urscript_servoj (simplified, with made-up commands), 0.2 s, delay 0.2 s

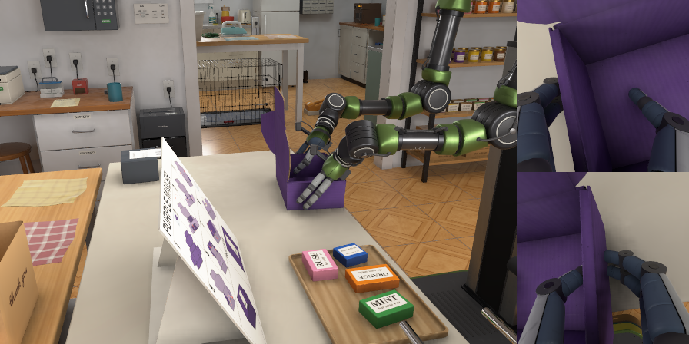R joints 1 0 93 50 -60 73, 604 -153 30, 59 3 -80, -13 -98 -13, 4, tips 0 -12 143, 12 8 144, -12 10 144. L joints -8 13 80 43 -77 49, 637 56 26, 59 -17 -78, -46 -88 -15, 69, tips 0 44 146, 12 -42 146, -12 -43 147. Torso joints 612. Base. Camera 1018 1158 545, -20 -91 -36, -98 22 -1
right: servoj([0.0168, 0.0030, 1.6205, 0.8660, -1.0464, 1.2684])
right: rq_move(247)
right: set_thumb([0.000, -0.012, 0.143])
right: set_index([0.012, 0.008, 0.144])
right: set_middle([-0.012, 0.010, 0.144])
left: servoj([-0.1388, 0.2201, 1.3878, 0.7548, -1.3398, 0.8613])
left: rq_move(115)
left: set_thumb([0.000, 0.044, 0.146])
left: set_index([0.012, -0.042, 0.146])
left: set_middle([-0.012, -0.043, 0.147])
set_torso([0.612])
set_base([0.000, 0.000, 0.0000])

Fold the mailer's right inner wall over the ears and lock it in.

right: servoj([-0.1034, 0.0291, 1.6264, 0.5337, -1.0389, 1.4155])
right: rq_move(255)
right: set_thumb([0.000, 0.005, 0.135])
right: set_index([0.012, -0.006, 0.136])
right: set_middle([-0.012, -0.005, 0.137])
left: servoj([-0.1508, 0.2212, 1.3616, 0.7162, -1.3124, 0.8611])
left: rq_move(118)
left: set_thumb([0.000, 0.043, 0.147])
left: set_index([0.012, -0.043, 0.146])
set_torso([0.611])
set_base([0.000, 0.000, -0.0001])
